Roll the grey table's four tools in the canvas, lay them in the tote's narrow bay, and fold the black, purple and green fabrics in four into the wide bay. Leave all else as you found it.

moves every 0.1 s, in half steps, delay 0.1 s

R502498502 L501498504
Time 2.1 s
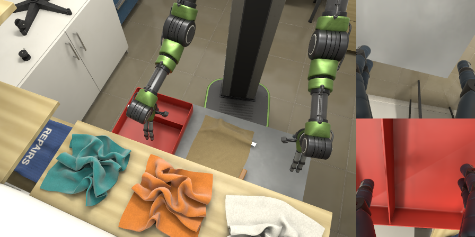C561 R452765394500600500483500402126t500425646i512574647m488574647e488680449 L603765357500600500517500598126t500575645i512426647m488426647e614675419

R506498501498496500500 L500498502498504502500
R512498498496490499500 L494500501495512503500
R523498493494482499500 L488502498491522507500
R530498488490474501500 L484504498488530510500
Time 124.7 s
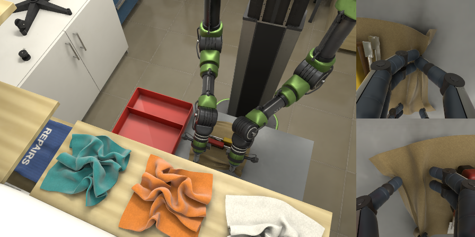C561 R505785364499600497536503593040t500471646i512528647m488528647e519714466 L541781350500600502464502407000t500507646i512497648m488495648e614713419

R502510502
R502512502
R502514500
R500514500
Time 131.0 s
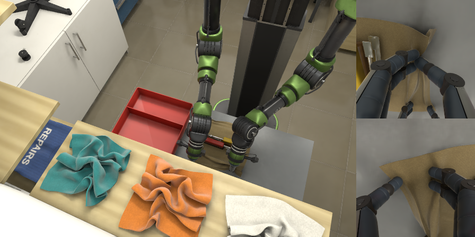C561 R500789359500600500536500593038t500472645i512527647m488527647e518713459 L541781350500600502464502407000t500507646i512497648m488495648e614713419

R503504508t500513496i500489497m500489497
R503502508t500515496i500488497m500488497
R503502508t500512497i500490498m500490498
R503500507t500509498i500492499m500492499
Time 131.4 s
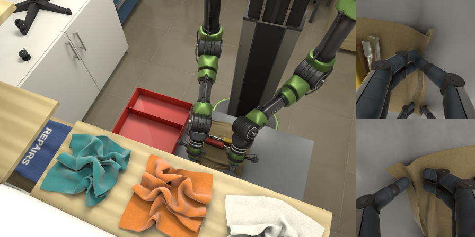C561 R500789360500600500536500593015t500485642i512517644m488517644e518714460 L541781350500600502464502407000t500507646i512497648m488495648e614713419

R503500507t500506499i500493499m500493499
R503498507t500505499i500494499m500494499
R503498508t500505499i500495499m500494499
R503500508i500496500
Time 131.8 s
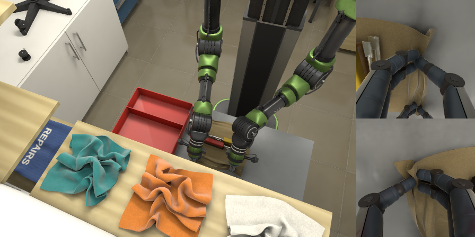C561 R501789361500600500536500593000t500492640i512509643m488509643e518714461 L541781350500600502464502407000t500507646i512497648m488495648e614713419

R503500508t500504500i500496500m500496500
R503500507
Rt500502500i500498500
Rt500500501i500500501m500499500
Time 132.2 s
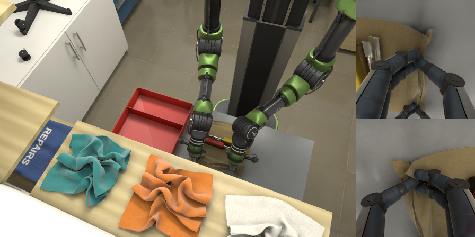C561 R501789362500600500536500593000t500494641i512507643m488507643e518714462 L541781350500600502464502407000t500507646i512497648m488495648e614713419

R502500502t500498502i500501501m500500501
Rt500496503i500502502m500502502
Ri500503502
Rt500496502
hold
Rm500502501
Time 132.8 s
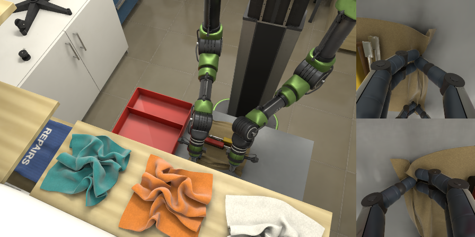C561 R501789362500600500536500593000t500491643i512508645m488508645e518714462 L541781350500600502464502407000t500507646i512497648m488495648e614713419

hold
Rt500497501i500503501m500503501
hold
hold
hold
Rt500497501i500502501m500502501
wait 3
Rt500500501i500501501m500500501
Rt500503500i500498500m500498500
Rt500506498i500496499m500496499
R501504504
Rt500505498i500496499m500496499
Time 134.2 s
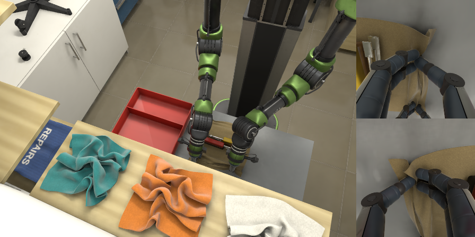C561 R501789362500600500536500593000t500491644i512508645m488507645e518714462 L541781350500600502464502407000t500507646i512497648m488495648e614713419

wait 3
R502500502
R501498504
R501492504
R501486504
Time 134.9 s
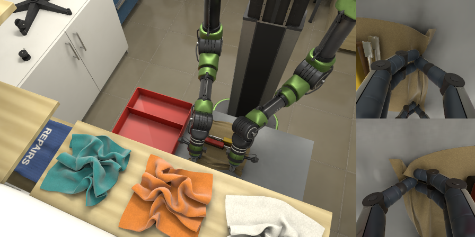C561 R501789362500600500536500593000t500493643i512506645m488505645e518714462 L541781350500600502464502407000t500507646i512497648m488495648e614713419

R503482507m500497499
R505480507
R507480509t500504499
R507480509
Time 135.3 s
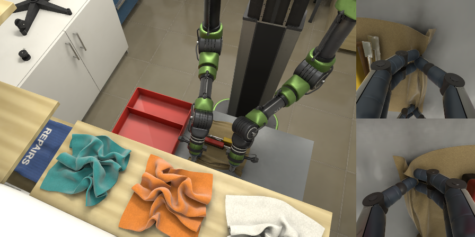C561 R502787363500600500536500593000t500493643i512506645m488505645e519714464 L541781350500600502464502407000t500507646i512497648m488495648e614713419

R508482511i500497499
R508482511
R507482509
R505486507m500496499
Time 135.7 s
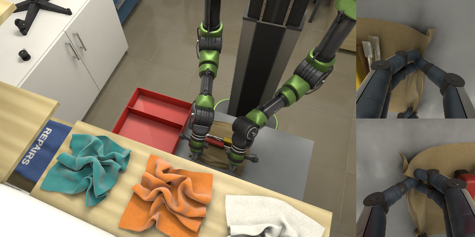C561 R503783365500600500536500593000t500493643i512506645m488506645e519714466 L541781350500600502464502407000t500507646i512497648m488495648e614713419

R505490507
hold
hold
Rt500505498i500496499
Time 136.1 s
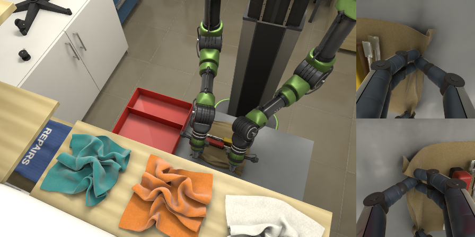C561 R503781366500600500536500593000t500493644i512506645m488505645e519714467 L541781350500600502464502407000t500507646i512497648m488495648e614713419

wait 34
R502498502 L502498502
R503494507498500502500 L503494507498500500500
R504490511495500503500 L506490513496500501500
R508484517493500503500 L509484522492500503500
R509480524492500503500 L510478528489500504500
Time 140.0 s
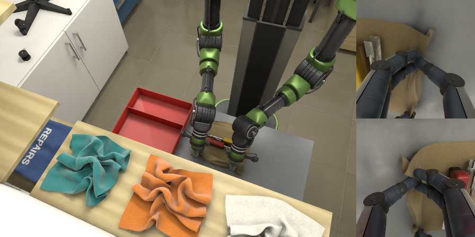C561 R504781366500600499536501593000t500493644i512505645m488505646e519714469 L541781351500600501464501407000t500506646i512497648m488495648e615713420

R510480528490500502500 L511476532487502504500
R512480528489500504500 L513478534487502504500
R512484530489500504500 L513482534487500504500
R511486532489500504500 L513484534487500506500
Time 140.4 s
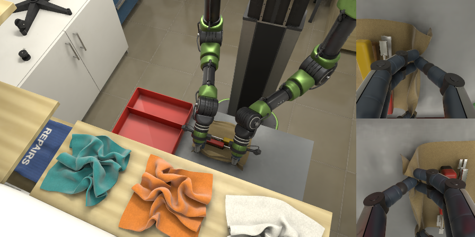C561 R505777370498600493536507593000t500493644i512505645m488505646e520713476 L543777356498600494464493407000t500506646i512497648m488495648e621714425

R511488532487500504500 L513488536487500506500
R513490532485500506500 L515492539485500506500
R513494534485500506500 L515496539485500506500
R513498534483500506500 L515500539485500506500
